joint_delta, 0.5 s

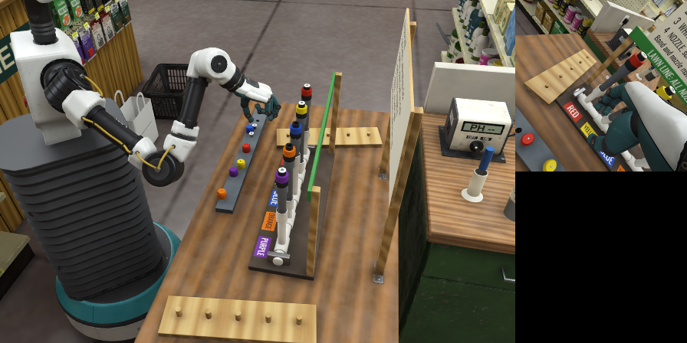R joints 43 46 117 37 -110 30, 501 -424 195, 6 -2 -100, 95 -31 7, 40, tips 15 19 124, 24 75 126, 6 74 125, -10 40 66, -21 39 59. Torso joints 267. Base. Camera 31 -1376 906, 33 68 -65, 89 -46 -3

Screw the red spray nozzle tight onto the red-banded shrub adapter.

R362364565389528450500t500500500i500500500m500500500r500500500l499500499 B500500500
